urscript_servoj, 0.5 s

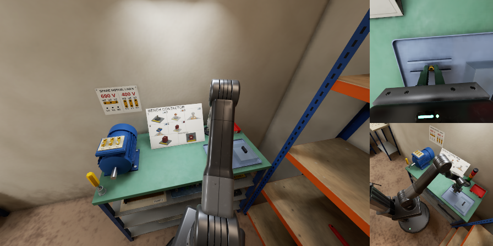R joints -13 56 79 0 45 -22, 611 62 32, 0 0 -100, 58 -81 0, 14. Torso joints 482. Base. Camera -86 34 739, 75 31 -59, 38 -93 0
servoj([-0.2293, 0.9732, 1.3773, 0.0000, 0.7887, -0.3913])
rq_move(223)
set_torso([0.482])
set_base([0.000, 0.000, 0.0000])

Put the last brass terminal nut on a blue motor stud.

servoj([-0.3496, 0.7718, 1.4564, -0.0003, 0.9105, -0.6792])
rq_move(240)
